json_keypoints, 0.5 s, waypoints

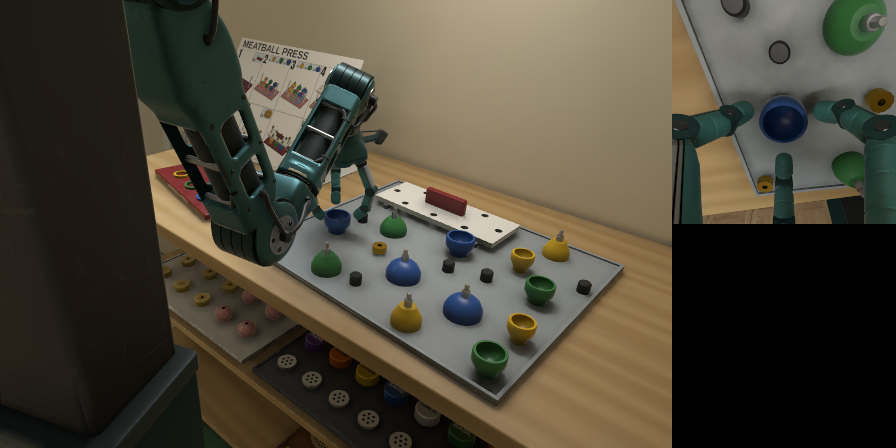R 483 -47 59, -1 0 -100, -90 -43 0, 62, tips 0 -40 152, 34 20 153, -34 19 153. Base. Camera -317 -308 468, 84 28 -47, 33 -94 3
{"arm": {"points": [484.0, -46.8, 178.8, 520.3, -29.1, 58.6, 446.4, -64.2, 59.0], "thumb": [0.0, -39.5, 152.2], "index": [33.8, 19.5, 152.6], "middle": [-33.7, 19.5, 152.7]}, "base": [0.0, 0.0, 0.000]}

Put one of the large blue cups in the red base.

{"arm": {"points": [483.4, -45.2, 159.7, 519.4, -27.8, 39.6, 446.8, -62.4, 39.8], "thumb": [0.0, -39.3, 152.2], "index": [32.3, 18.8, 152.7], "middle": [-32.3, 18.8, 152.7]}, "base": [-0.1, 0.0, 0.000]}
